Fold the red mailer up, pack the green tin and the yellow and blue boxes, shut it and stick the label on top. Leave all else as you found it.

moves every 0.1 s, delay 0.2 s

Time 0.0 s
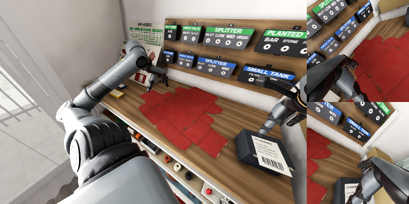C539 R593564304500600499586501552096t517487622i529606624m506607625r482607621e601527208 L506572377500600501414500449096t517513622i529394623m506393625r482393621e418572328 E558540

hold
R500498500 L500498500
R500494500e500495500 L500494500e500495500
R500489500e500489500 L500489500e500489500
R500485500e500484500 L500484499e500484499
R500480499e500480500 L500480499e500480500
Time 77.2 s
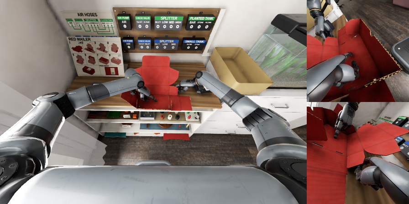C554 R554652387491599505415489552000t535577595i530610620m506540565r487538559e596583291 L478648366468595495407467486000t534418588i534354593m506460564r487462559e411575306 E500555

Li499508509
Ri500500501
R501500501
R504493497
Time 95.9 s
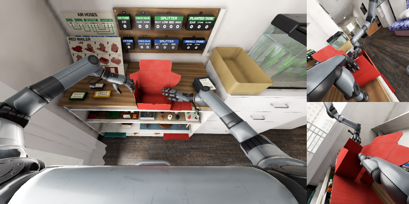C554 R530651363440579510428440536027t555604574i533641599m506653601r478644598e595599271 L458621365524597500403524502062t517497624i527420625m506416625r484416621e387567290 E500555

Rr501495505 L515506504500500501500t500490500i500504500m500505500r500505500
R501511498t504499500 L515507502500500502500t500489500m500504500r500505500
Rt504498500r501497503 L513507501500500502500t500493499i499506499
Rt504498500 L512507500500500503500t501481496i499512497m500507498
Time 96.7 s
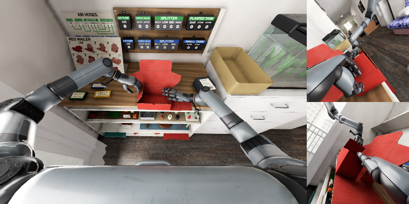C554 R531652362440579510428441536027t558603574i533641599m506653601r478642599e595599271 L468625366519598500402519502005t518461618i525442621m506436621r485428621e393570295 E500555

Rt503498501 L511508501500500503500m500487504
Rt506498501 L511508500500500503500i501493501m500490502
Rr501498503 L510510500500501503500i501492501m500492502
R500510498t505498500r501499502 L508511501499500503500
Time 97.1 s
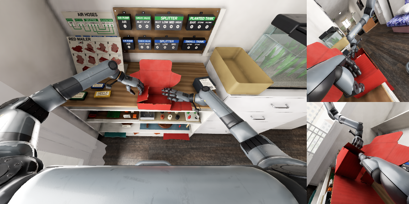C554 R531651362440579510428441537027t555604574i533641599m506653601r478641599e596599271 L472628366515599500401515502030t517477623i525433624m506429624r485428621e395570297 E500555

Rt506497500 L506511501499500503500i500495501
Rr500499501 L505510501500500503500i500501500m500497501
Rt508497500r500499501 L504511501500500503500m500498501e503499503
L503510501500500503500m500500501
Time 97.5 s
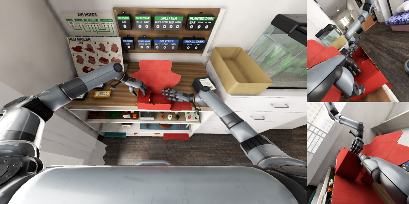C554 R530651362440579510428441536027t555604574i533641599m506653601r478643598e595599271 L475632366511599500401511502038t517479623i526425625m506424625r485428621e397571299 E500555

Rt508497500 L502510501m500501501
Rt506498500r501499502 L501510501500500503500t501496500i500502500m500502500r500504500
L498510502499500504500t501493499i500504499m500503498
Rt506497500 L496509502499500504500
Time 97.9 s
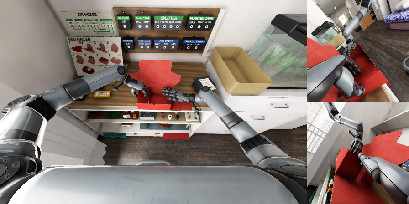C554 R530651362439579509428441537027t558603574i533641599m506653601r478644597e595599272 L477635366508600500400508502038t516480623i526428625m506424626r485428621e399571300 E500555

L496512502500500503500t500494499m500502499r500501500
L498514502i500503500r500502500
L499515501
Rt508497501 L499515501t500496500m500501500
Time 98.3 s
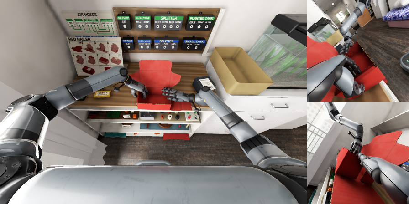C554 R530651363439579510428441537027t557603574i533641599m506653601r478645596e595599272 L475639366504600500400504503030t517475623i526430624m506427624r485431621e400572300 E500555

Rt508496501 L499515501t500497500
Rt506497501 L499513501t500498500i500501500
Ri500502497 L499508501t500499500
Rt504498500 L499504501t501500500i500499500
